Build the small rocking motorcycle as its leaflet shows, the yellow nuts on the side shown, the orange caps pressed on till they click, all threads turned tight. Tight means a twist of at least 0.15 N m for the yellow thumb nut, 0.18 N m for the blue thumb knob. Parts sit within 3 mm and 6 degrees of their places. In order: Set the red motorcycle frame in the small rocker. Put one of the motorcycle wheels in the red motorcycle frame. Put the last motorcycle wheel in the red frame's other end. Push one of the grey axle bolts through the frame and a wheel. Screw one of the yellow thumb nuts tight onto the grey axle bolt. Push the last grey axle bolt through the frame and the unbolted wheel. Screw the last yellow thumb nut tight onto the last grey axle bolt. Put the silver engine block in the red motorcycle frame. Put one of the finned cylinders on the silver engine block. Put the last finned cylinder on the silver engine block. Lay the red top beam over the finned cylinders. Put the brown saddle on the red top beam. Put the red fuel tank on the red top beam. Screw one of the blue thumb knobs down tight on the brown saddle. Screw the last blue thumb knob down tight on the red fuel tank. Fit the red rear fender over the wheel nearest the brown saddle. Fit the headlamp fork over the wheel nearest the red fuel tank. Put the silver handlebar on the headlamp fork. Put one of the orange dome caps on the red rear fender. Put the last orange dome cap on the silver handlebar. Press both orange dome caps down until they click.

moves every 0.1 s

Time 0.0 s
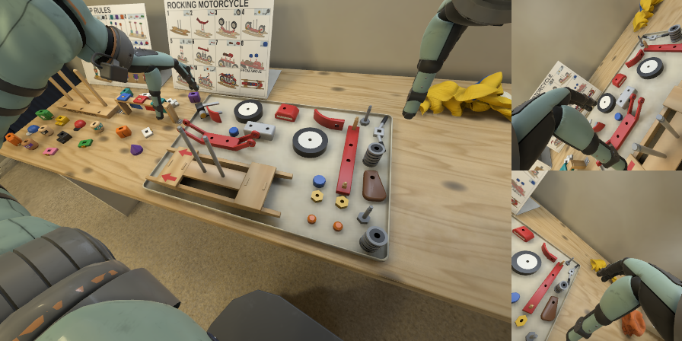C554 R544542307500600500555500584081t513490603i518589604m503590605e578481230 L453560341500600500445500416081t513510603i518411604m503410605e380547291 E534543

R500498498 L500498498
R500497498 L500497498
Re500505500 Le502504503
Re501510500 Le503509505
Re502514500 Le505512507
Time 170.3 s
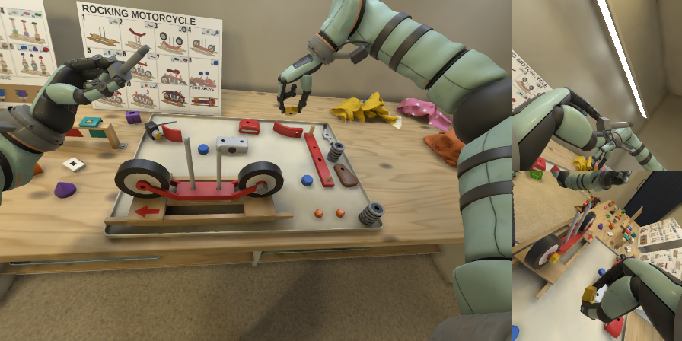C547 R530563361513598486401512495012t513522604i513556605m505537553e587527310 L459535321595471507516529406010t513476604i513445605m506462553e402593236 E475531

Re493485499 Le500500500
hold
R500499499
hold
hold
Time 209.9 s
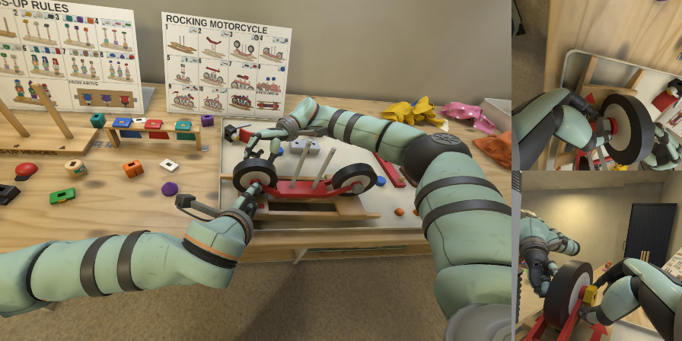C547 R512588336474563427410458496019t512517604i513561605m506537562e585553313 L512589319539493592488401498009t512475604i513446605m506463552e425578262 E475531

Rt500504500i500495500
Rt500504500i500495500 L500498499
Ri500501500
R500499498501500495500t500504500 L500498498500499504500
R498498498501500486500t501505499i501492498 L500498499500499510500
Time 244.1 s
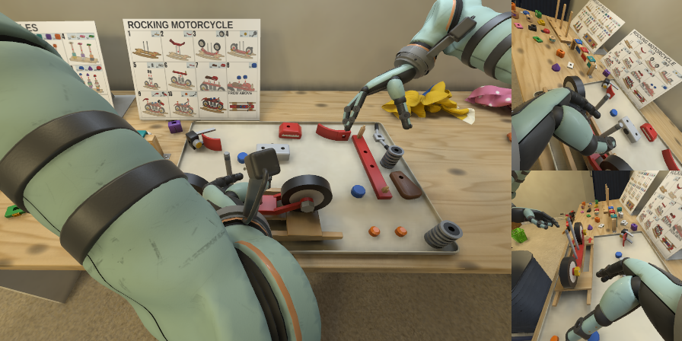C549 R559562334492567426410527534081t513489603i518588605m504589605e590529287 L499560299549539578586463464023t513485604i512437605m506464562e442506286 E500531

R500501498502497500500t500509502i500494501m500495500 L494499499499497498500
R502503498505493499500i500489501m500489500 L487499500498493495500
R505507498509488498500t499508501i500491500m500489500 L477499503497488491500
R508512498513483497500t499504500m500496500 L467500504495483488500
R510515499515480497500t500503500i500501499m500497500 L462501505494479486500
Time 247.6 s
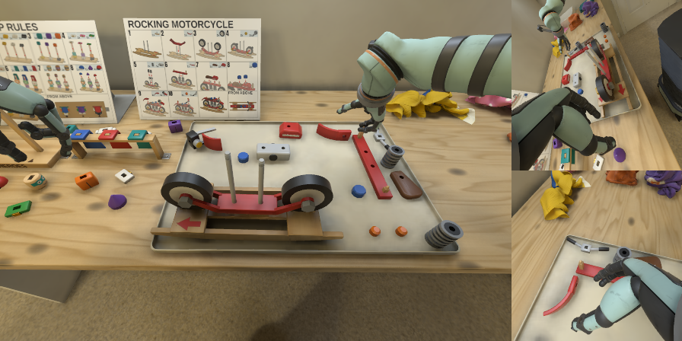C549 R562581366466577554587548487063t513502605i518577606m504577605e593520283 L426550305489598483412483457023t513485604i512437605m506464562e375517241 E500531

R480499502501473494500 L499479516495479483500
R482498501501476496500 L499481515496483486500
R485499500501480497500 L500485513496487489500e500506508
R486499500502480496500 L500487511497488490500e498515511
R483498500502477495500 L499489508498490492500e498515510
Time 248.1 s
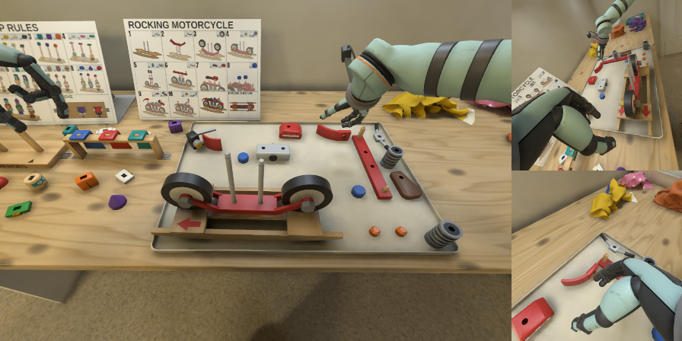C549 R553582367454579540589540523063t513502605i518577606m504577605e593520283 L426542312517596476424497435023t513485604i512437605m506464562e375520243 E500531

R479498499503474495500 L499491505498493494500e499511507
R477498497504473495500 L500494502e500506505
R477498496504473495500 L501498499500499499500
R477497496505473494500
R477498496505473494500e494502504 L501498499
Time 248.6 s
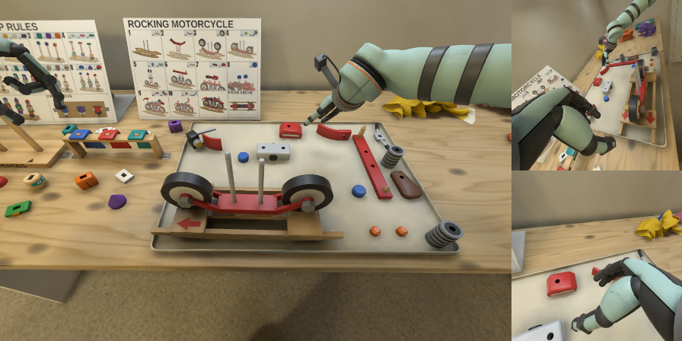C549 R540581365448583519569528567063t513502605i518577606m504577605e592521283 L426540314524594475429500430023t513485604i512437605m506464562e374523244 E500531

R476498495506473495500
R476496494508473495500
R477496493509474494500
R477497493509474494500
R479500494508476495500
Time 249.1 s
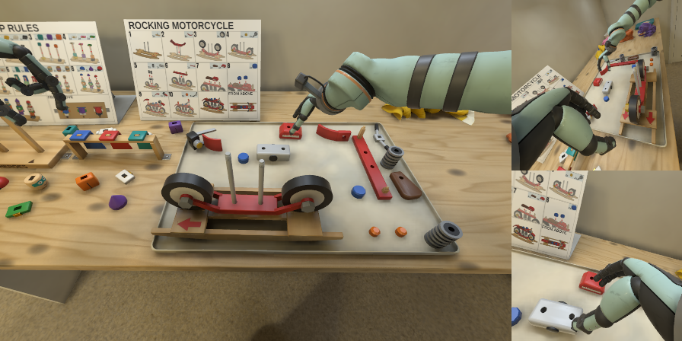C549 R525581362453588505524508597063t513502605i518577606m504577605e591522285 L426541314524594475429500430023t513485604i512437605m506464562e374523244 E500531

R481506494507479496500
R487517495505485498500
R492524496504490499500
R497523498
R500517498
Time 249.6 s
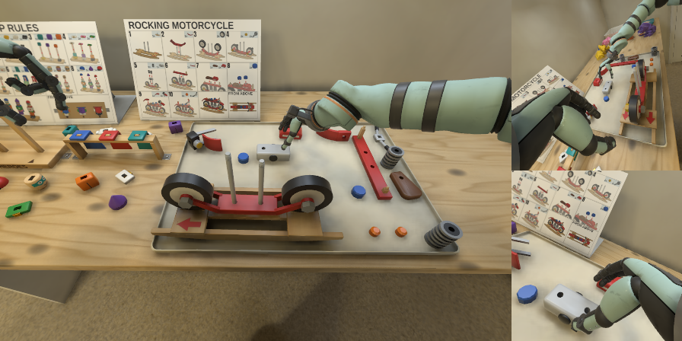C549 R520592360456590502503500600063t513502605i518577606m504577605e590529287 L426541314524594475429500430023t513485604i512437605m506464562e374523244 E500531

R501508498500500500500
hold
hold
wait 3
R501499499 L502499499
R502499500
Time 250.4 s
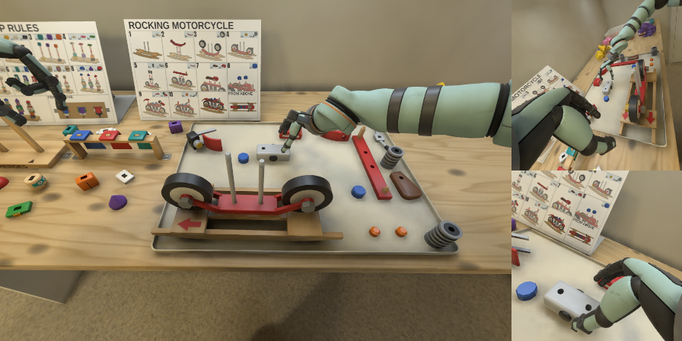C549 R520593360456590501503500600063t513502605i518577606m504577605e590530287 L426541314524594475429500430023t513485604i512437605m506464562e374523244 E500531

L502498499
R502498499
hold
hold
R500503499
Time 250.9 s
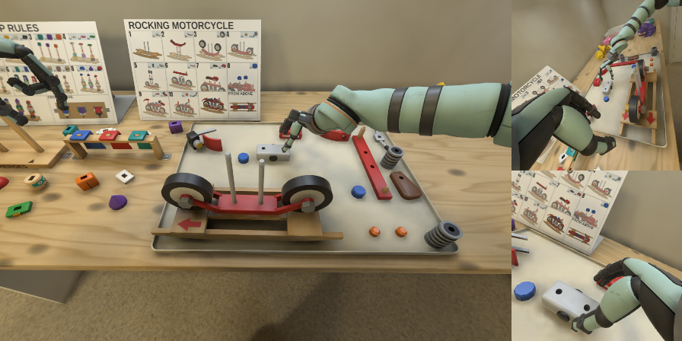C549 R520593361456590501503500600063t513502605i518577606m504577605e590530287 L427541314524594475429500430023t513485604i512437605m506464562e374523244 E500531

R500509499
R501514499
R501517499
R501517499
R501514498
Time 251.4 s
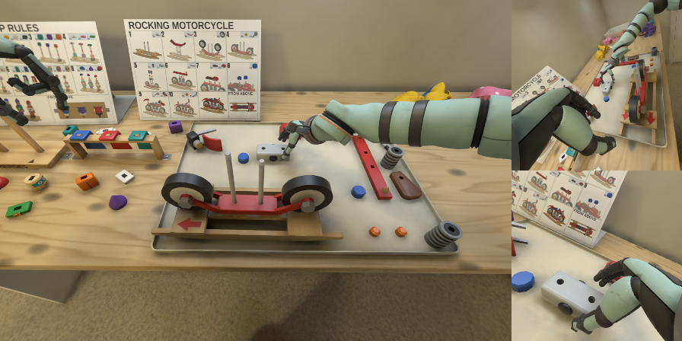C549 R520602361456590501503500600063t513502605i518577606m504577605e589535289 L427541314524594475429500430023t513485604i512437605m506464562e374523244 E500531

R500509498
R500505498
hold
R501499499
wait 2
Rt501504500i500494500m500494500
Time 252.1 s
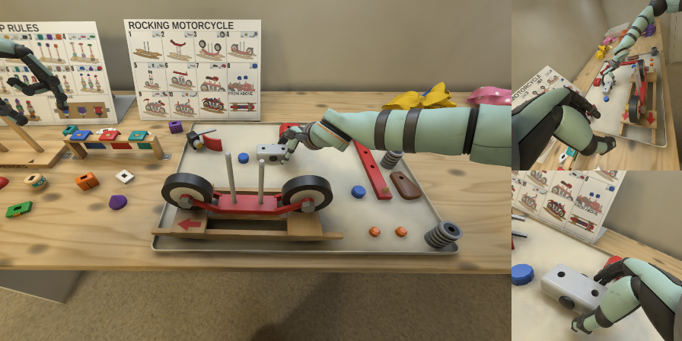C549 R520605361456590501503500600063t513502605i518577606m504577605e589537289 L427541314524594475429500430023t513485604i512437605m506464562e374523244 E500531

Rt502517500i500483500m500488501
Rt502523500i502489501m499491502
Rt503528497i501484498m500484496
Rt503527495i501484497m500484496
Rt502527494i501484497
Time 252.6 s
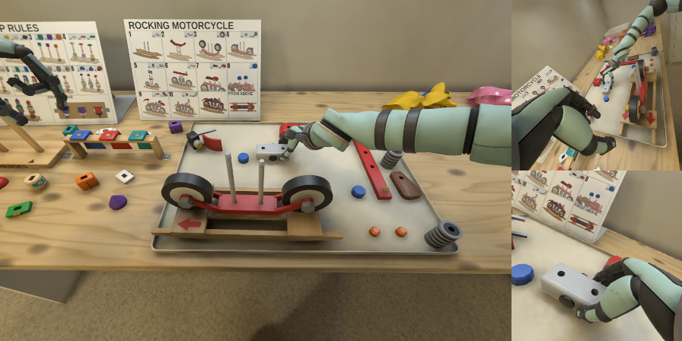C549 R520605361456590501503500600039t515515606i519566606m503566606e589537289 L427541314524594475429500430023t513485604i512437605m506464562e374523244 E500531

Rt500527494m500485495
Rt498528494m500485495
hold
Ri499486498
hold
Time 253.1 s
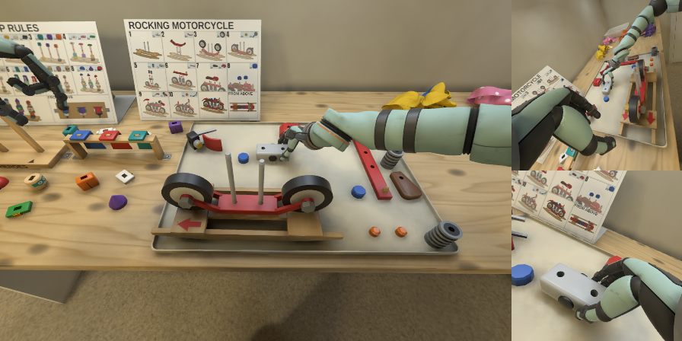C549 R520605361456590501503500600038t514514606i521564606m503565605e589537289 L427541314524594475429500430023t513485604i512437605m506464562e375523244 E500531

hold
R501496498
R501491498
R501482498
R501472498
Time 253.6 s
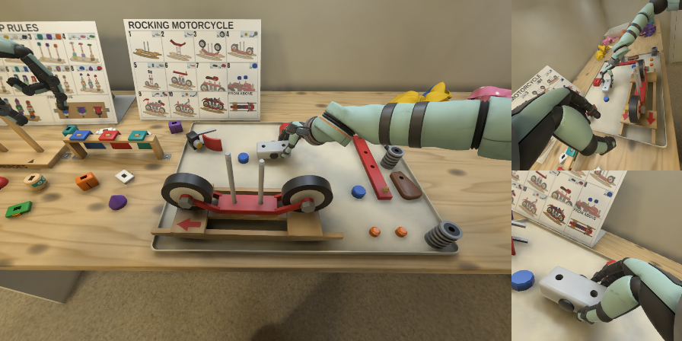C549 R520601361456590501503500600038t512513606i521564606m503565605e589535288 L427541314524594475429500430023t513485604i512437605m506464562e374523244 E500531

R501461499
R501452499
R500447498e499472493
R500445496
R497449488
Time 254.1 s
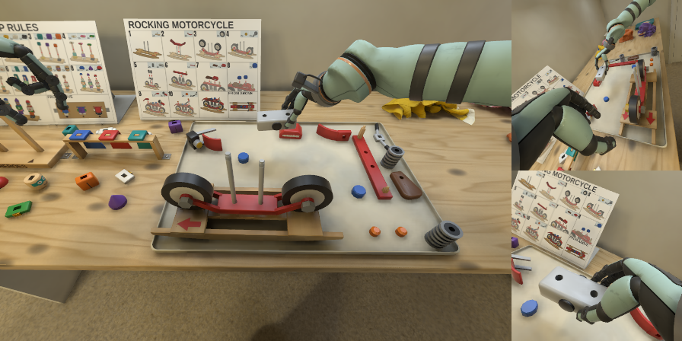C549 R520573360456590502503500600038t512513606i521564606m503565605e591520284 L427540314524594475429500430023t513485604i512437605m506464562e375523244 E500531

R494456479
R490466467499500500500
R487474458
R485478452499499501500
R484480449498499501500
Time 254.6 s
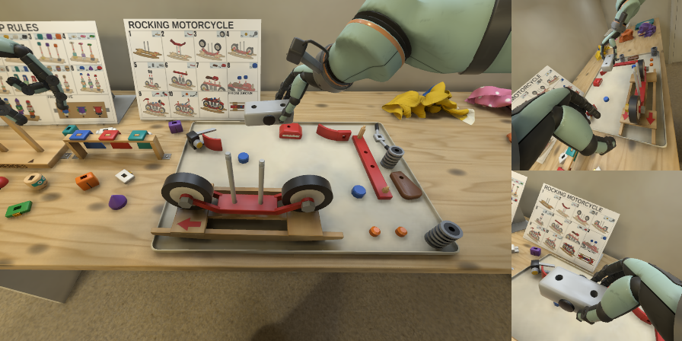C549 R513557339456590501503500600038t512513606i521564606m503565605e595508276 L427540314524594475429500430023t513485604i512437605m506464562e375523245 E500531

R483481448
R483481449e497481488
R485484453498499499500e496482489
R487489459e496487493
R491497471e496493497
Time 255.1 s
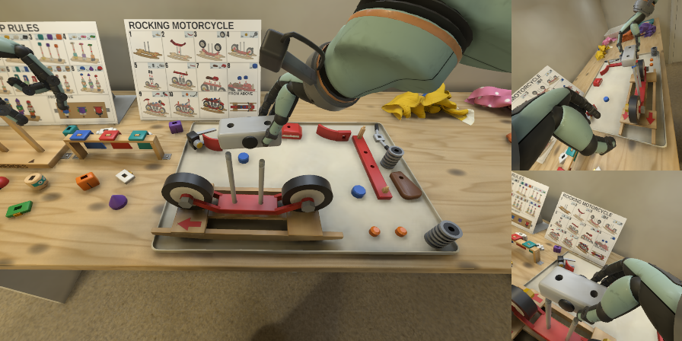C549 R505550316456590499502502600038t512513606i521564606m503565605e595499269 L427541314524594475429500430023t513485604i512437605m506464562e375523245 E500531

R495504483
R498506492
R500504497
R501502498
hold
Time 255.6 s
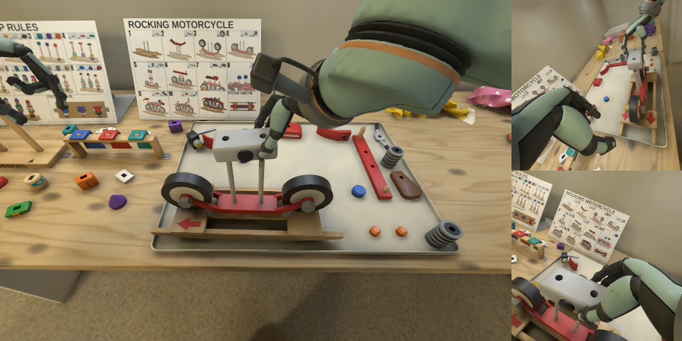C549 R504552312456590498502503600038t512513606i521564606m503565605e593498269 L427540314524594475429500430023t513485604i512437605m506464562e375523245 E500531

hold
hold
R501499500500500502500
R501499500499501503500
R501498500499503503500
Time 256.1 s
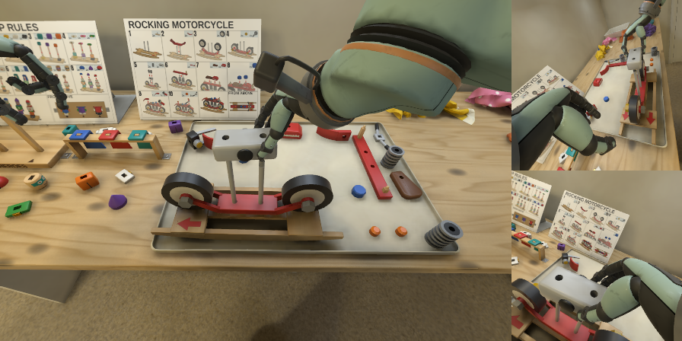C549 R504552312455589498503504600038t512513606i521564606m503565605e594499270 L427540314524594475429500430023t513485604i512437605m506464562e375523245 E500531

R501498500499503504500
R501499499499502504500
R501499499499502503500
hold
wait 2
R501499499
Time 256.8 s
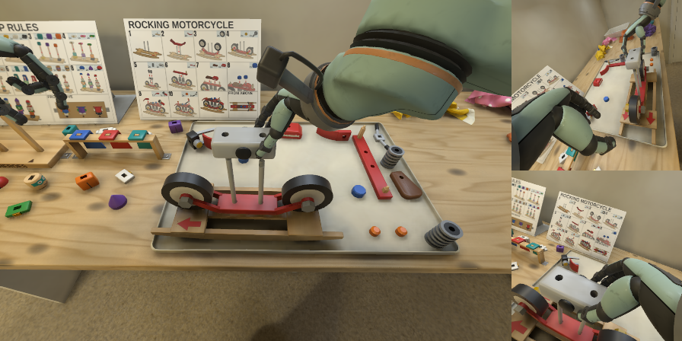C549 R503552312450586498507506600038t512513606i521564606m503565605e595500270 L427540314524594475429500430023t513485604i512437605m506464562e375523245 E500531

R501501499
R501502499
R501503499
R501504499
R501504499
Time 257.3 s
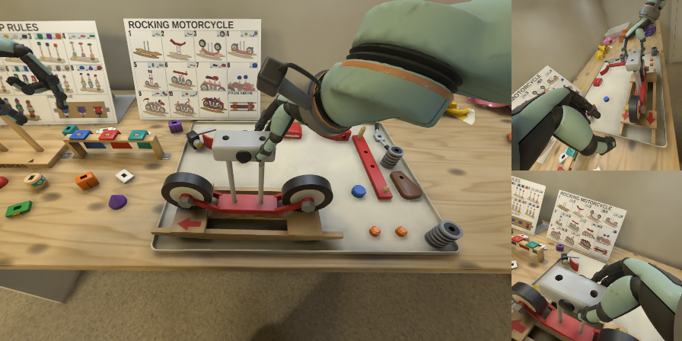C549 R503554312450587498507506600038t512513606i521564606m503565605e595501271 L427540314524594475429500430023t513485604i512437605m506464562e375523245 E500531

R501503498
R501503498
R500503499
R500503499
R501503499
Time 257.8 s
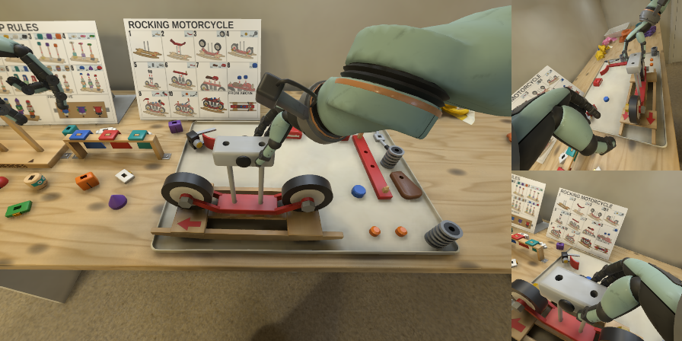C549 R503557312450587498507506600038t512513606i521564606m503565605e595502272 L427540314524594475429500430023t513485604i512437605m506464562e375523245 E500531

R502503499
R501503499
R501502499
hold
hold
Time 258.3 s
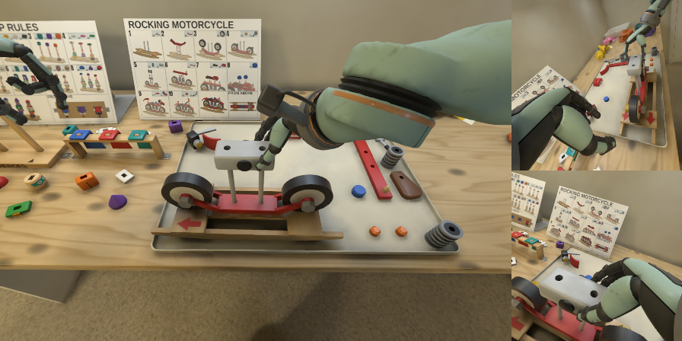C549 R503559312450587498507506600038t512513606i521564606m503565605e595502272 L427540314524594475429500430023t513485604i512437605m506464562e375523245 E500531

hold
R501500499
R501504499
R500512498
R500518498
R501523499500501500500
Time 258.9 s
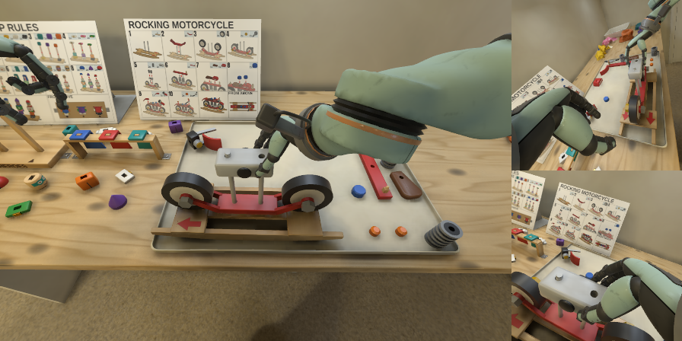C549 R503565312450587498507506600038t512513606i521564606m503565605e594505275 L427540314524594475429500430023t513485604i512437605m506464562e375523245 E500531

R501527499
R501528499500500500500
R501528499e496514511
R501528498
R501527498
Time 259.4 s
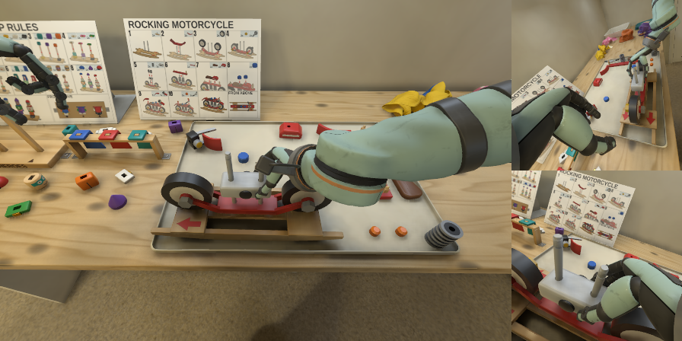C549 R503581312450587498507506600038t512513606i521563606m503565605e591513281 L427540314524594475429500430023t513485604i512437605m506464562e375523245 E500531

R501523499
R501518499
R501511499
R501504499
hold
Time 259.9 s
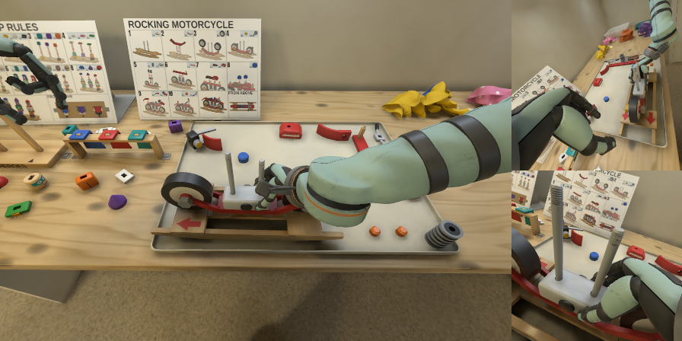C549 R503590312450587498507506600038t512513606i521563606m503565605e590519284 L427540314524594475429500430023t513485604i512437605m506464562e375523244 E500531

hold
R501499499t501522497i499490499m500489497
Rt500508499i500497499m500496499
Rt500499500i500501500m500501500
Ri500502500
Rt500499500i500502500m500502500
Rt500498500i500502500m500502500
Rt501495499i500504500m500506500
R501498499t501492498i498508499m500510500
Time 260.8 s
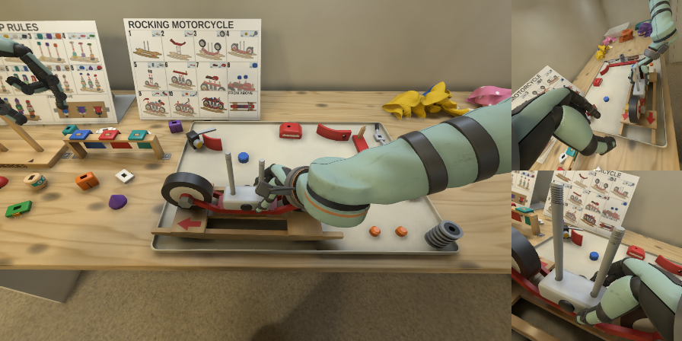C549 R503590312450587499507506600046t512509606i521567606m503568606e590519284 L427540314524594475429500430023t513485604i512437605m506464562e375523245 E500531

R501496499i497508499m500511500
R501491499t501496499i497505499m500506500
R501486499t500500499m501501500
R502479499t500501500i499500500m501497500
R505473500m500496500
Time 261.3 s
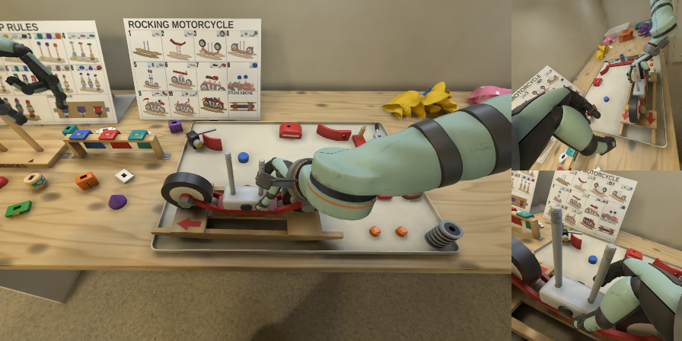C549 R504585312450587499507506600059t513504604i518574605m504577606e591515282 L427540314524594475429500430023t513485604i512437605m506464562e375523245 E500531

R514471504500501499500t500501500
R524471509500503498500
R535472514500504497500e522485476
R543474518500504496500e525488473
R547478520500505496500
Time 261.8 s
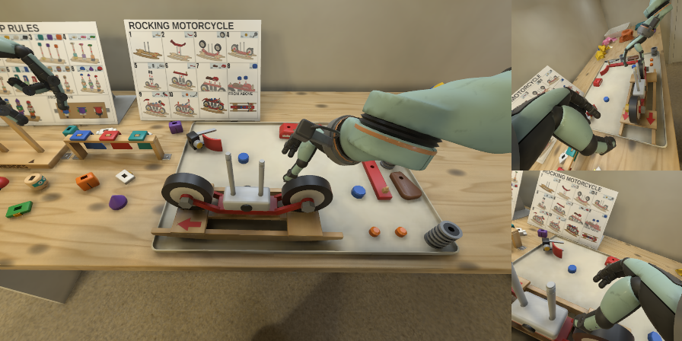C549 R519570319454589501513505599057t513505604i518574605m503574606e603507270 L427541314524594475429500430023t513485604i512437605m506464562e375523245 E500531

R549484521500505496500
R551490522500505495500
R552495522500506495500
R552497521500506495500
R552498521500506495500
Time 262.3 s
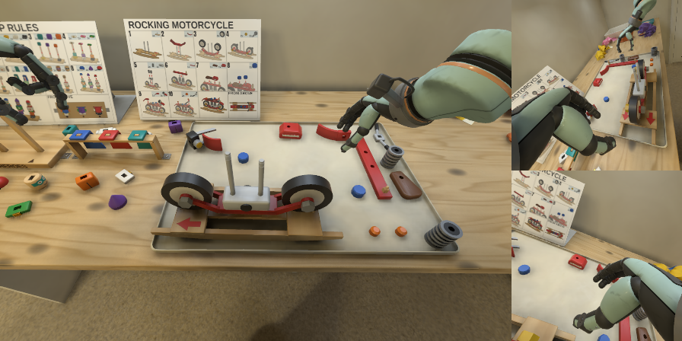C549 R547565331461592505523504597057t513505604i518574605m503574606e615510258 L427540314524594475429500430023t513485604i512437605m506464562e374523245 E500531

R552499522500506495500e508504491
R551502522500506495500e505502494
R548508521501505495500
R545516519501505496500
R543525517500505496500
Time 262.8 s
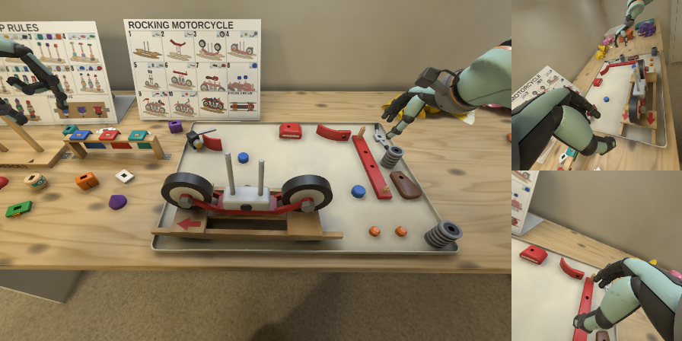C549 R572568343469595508532502595057t513505604i518574605m503574606e619514254 L427540314524594475429500430023t513485604i512437605m506464562e374523245 E500531

R540532517500505496500
R535533515501504496500
R530530513501503497500
R522521509501503498500
R513513505
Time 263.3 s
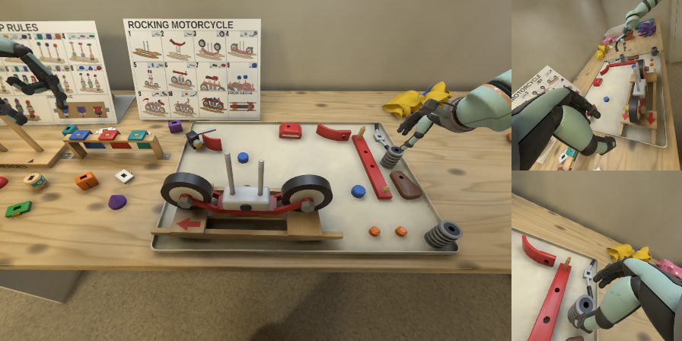C549 R593586352475596510539501592057t513505604i518574605m503574606e619520258 L427540314524594475429500430023t513485604i512437605m506464562e374523244 E500531

R505506501500501499500
L500499498
R500498499
hold
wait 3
R499499499
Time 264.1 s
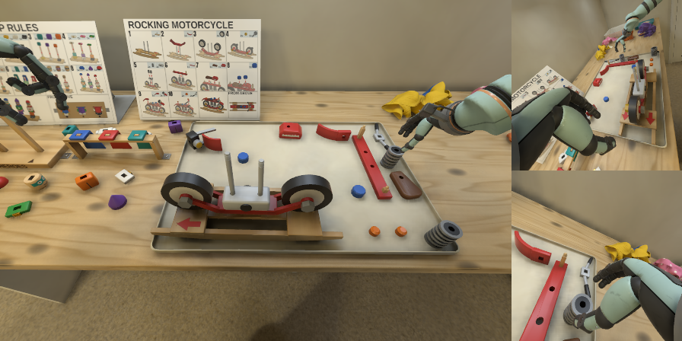C549 R595588352476597510540500592057t513505604i518574605m503574606e619521259 L427540314524594475429500430023t513485604i512437605m506464562e374523244 E500531

hold
R499498499
hold
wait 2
R500503499
R500509499
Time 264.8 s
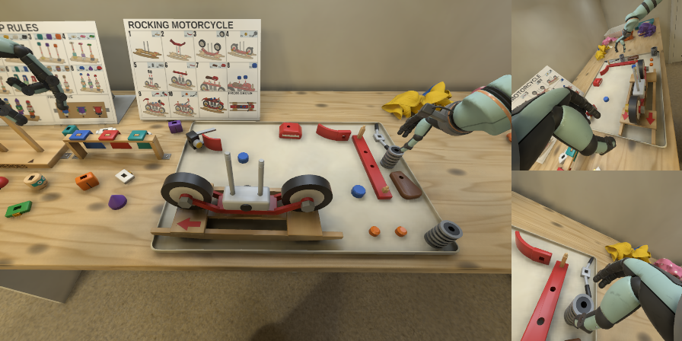C549 R594588353476597510540500592057t513505604i518574605m503574606e619521260 L427540314524594475429500430023t513485604i512437605m506464562e374523244 E500531

R500514499501499500500
R500516499
R500516499
R500514499
R500509499
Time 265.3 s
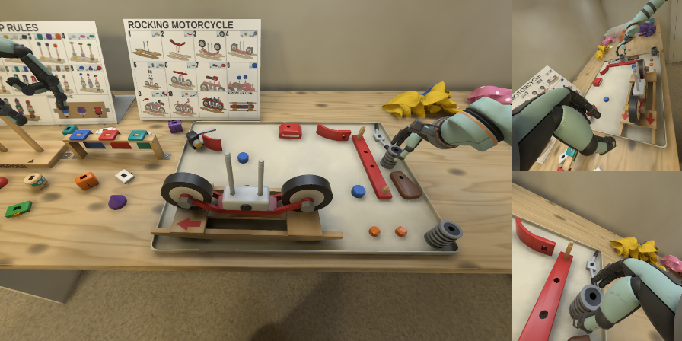C549 R594598353476597511539500592057t513505604i518574605m503574606e619525262 L427540314524594475429500430023t513485604i512437605m506464562e374523244 E500531

R500505499e496500505
hold
hold
hold
Rt500505500i500495500m500495500
hold
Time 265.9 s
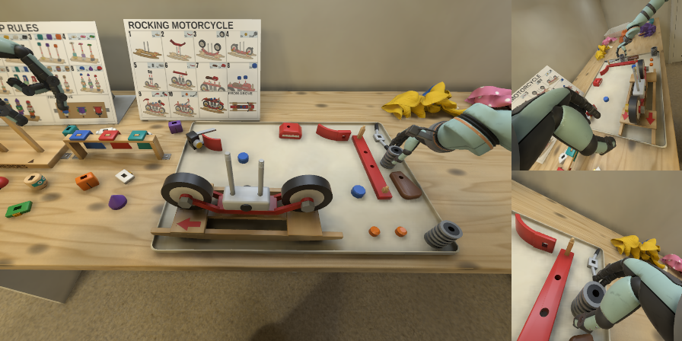C549 R594599353476596511539499592055t513505604i518573605m503573606e618524263 L427541314524594475429500430023t513485604i512437605m506464562e374523244 E500531

Rt500505500m500495500
Rt500505500i500495500m500495500
Rt500505500i500495500m500494500
Ri500495500m500494500
Rt500504500i500495500m500494500
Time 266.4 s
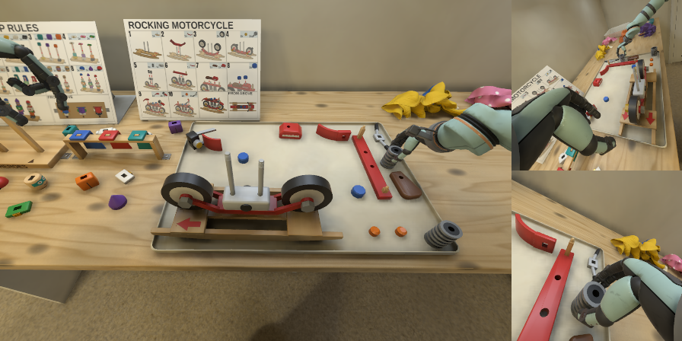C549 R594599353476596511539499592039t513513604i518565605m503564606e618524263 L427540314524594475429500430023t513485604i512437605m506464562e374523244 E500531

Rt500504500i500495500m500494500
Rt500504500i500494500m500494500
Rt500499500i500494500m500499499
Rt500502500i500498500m500498499
Rt500509499i500496499m500497499
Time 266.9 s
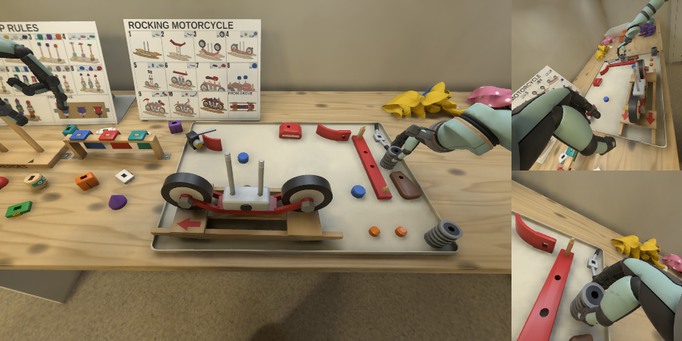C549 R594599353476596511539499592034t513513605i518560606m503560606e618524263 L427540314524594475429500430023t513485604i512437605m506464562e374523244 E500531

Rt501514498i499494498m501496499
Rt501511498i500495498
Rt501511498i500494499m500495499
Rm500495499
hold
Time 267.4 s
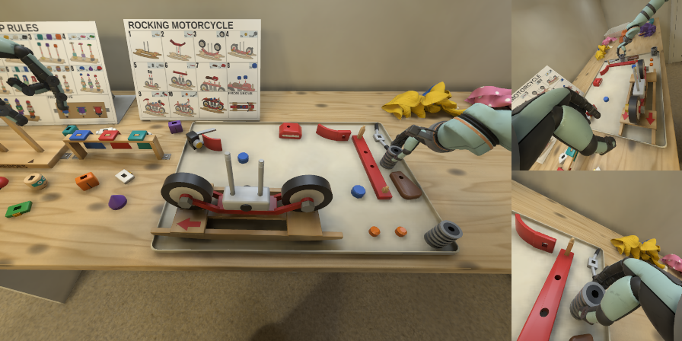C549 R594599353476597511539499592032t513516604i518560605m503560606e618524263 L427540314524594475429500430023t513485604i512437605m506464562e374523244 E500531

hold
R500496499
R500492499
R498484498
R494476496
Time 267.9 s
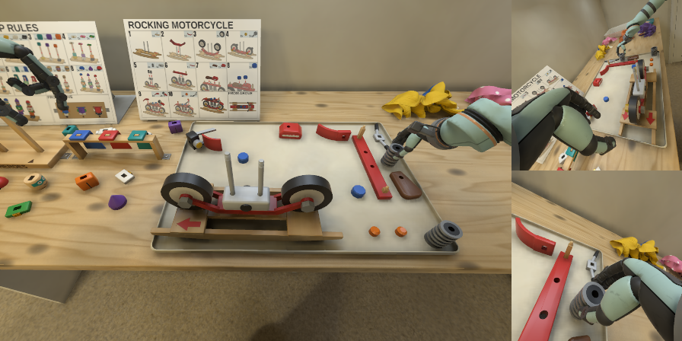C549 R594597353476597511539499592032t513516604i518560606m503560606e618523262 L427540314524594475429500430023t513485604i512437605m506464562e374523244 E500531

R485472491500502500500
R475471487499503500500
R464472483499503500500t500511498i499493498
R456474480500504500500t500512498i499492498m500494498
R453476479500505500500t501514497i499491498
